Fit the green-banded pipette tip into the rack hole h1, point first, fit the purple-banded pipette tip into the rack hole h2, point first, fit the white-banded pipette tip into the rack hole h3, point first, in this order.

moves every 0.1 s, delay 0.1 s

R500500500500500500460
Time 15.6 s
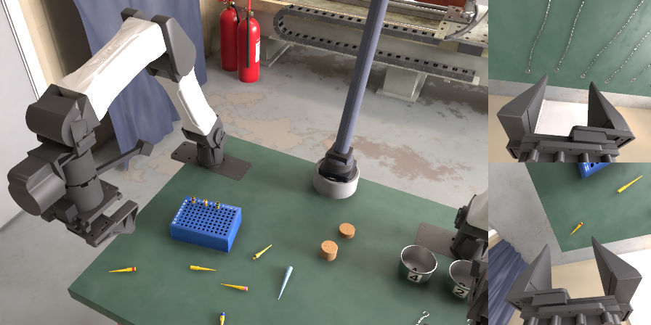C542 R444652385503600503589499454075 L574651315500600502589501454075

R502500501500496500460
R506501503500490501460
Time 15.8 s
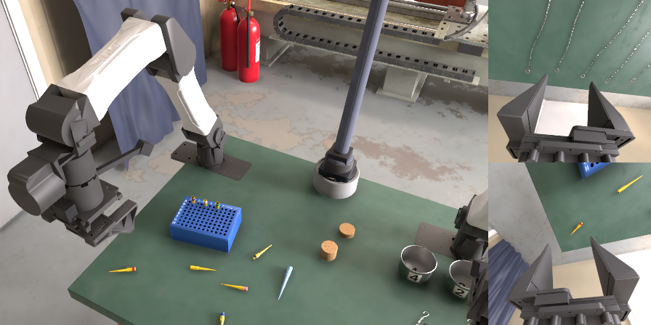C542 R444652384503600503589499455060 L574651315500600502589501454075

R513502507500481501468
R522502511499471501500
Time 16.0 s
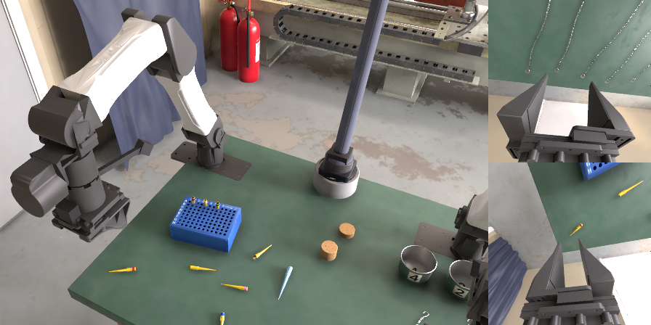C542 R445653385502600504592499461020 L574651315500600502589501454075

R529502515498461500500
R534502518497454500500
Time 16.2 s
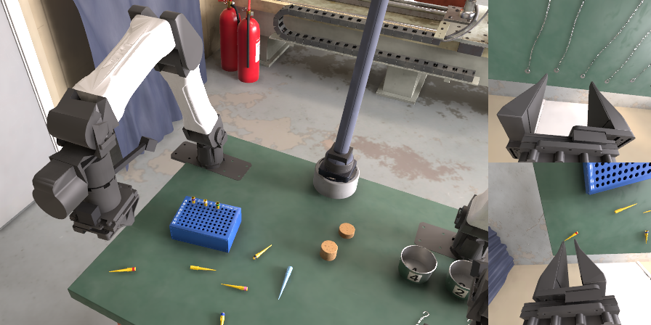C542 R450654387502600504598499481017 L574651315500600502589501454075

R538504521497449500500
R543506524498445501500
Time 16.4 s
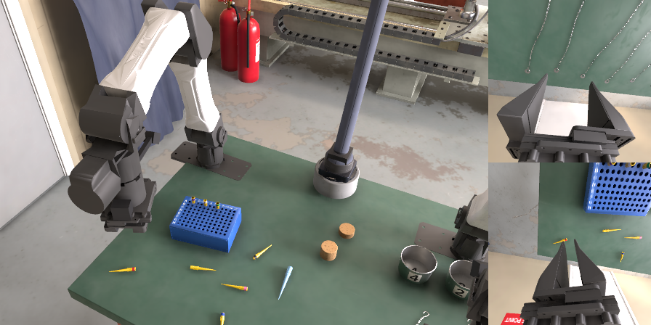C542 R456654391501600503599498512017 L574651315500600502589501454075

R542507524498445501500
R540507523499446501500
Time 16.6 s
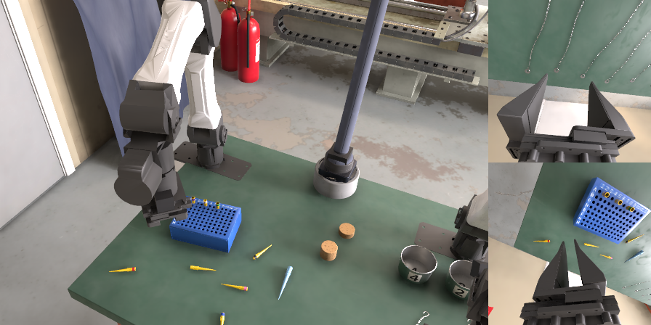C542 R465656395500600502588499547017 L574651315500600502589501454075

R534506521499451501500
R530506518499457501500
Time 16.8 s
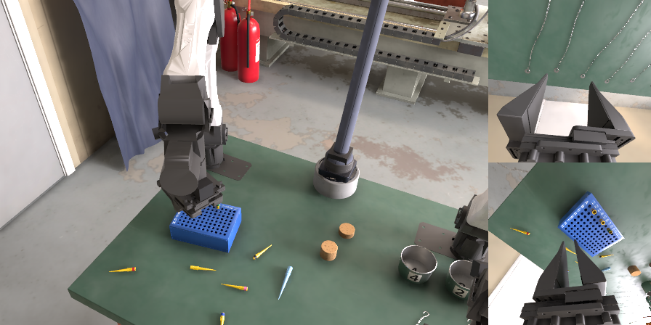C542 R472657399500600501567499574017 L574651315500600502589501454075

R524505515499465501500
R517503511499476501500
